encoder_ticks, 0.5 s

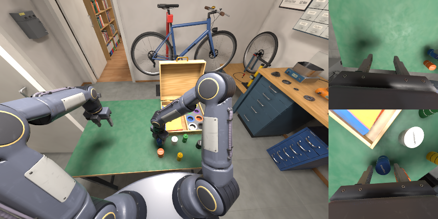R joints -17 43 7 114 -40 38 111, 388 -56 924, 1 1 -100, -80 -59 -1, 58. L joints -21 24 -24 96 -12 62 -4, 467 240 1073, 0 1 -100, -15 -99 -1, 58. Torso joints 584. Base. Head -12 48. Camera 50 -16 1596, 65 -14 -74, -21 -98 0
1852,2536,2131,3345,1597,2480,3312,58,1806,2324,1772,3135,1910,2755,2005,58,584,0,0,2048,1913,2594

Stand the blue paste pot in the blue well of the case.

1847,2559,2115,3347,1583,2453,3324,58,1806,2323,1772,3135,1910,2755,2005,58,584,0,0,2048,1913,2594
